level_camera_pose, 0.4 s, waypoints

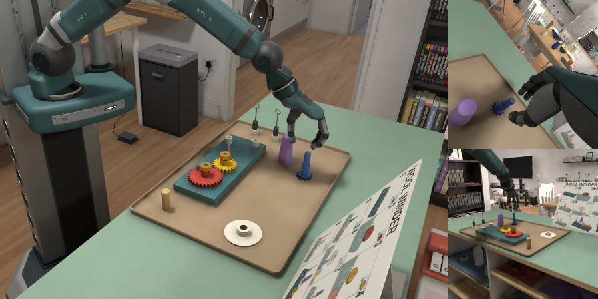R 223 523 923, -1 100 0, 96 1 -28, 38, tips 15 20 125, 21 73 125, 4 73 125. Camera 640, 2 52 86, 100 -4 0
R556631481499600500596501472038t500500500i500500500m500500500

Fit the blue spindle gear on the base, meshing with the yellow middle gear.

R560633481500600500596500472038t500499500
